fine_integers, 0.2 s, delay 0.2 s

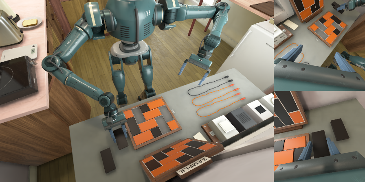R 609 -203 64, 70 11 -71, 16 -99 0, 49. L 421 238 190, 40 -50 -77, -78 -62 0, 110. Base. Camera 807 -175 739, -55 15 -82, 25 97 1
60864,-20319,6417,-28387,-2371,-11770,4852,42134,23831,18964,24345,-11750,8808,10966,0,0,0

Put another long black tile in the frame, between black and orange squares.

54099,-12824,6437,-28445,-2217,-11790,4078,42123,23827,18941,24349,-11753,8810,11000,1,-6,-1
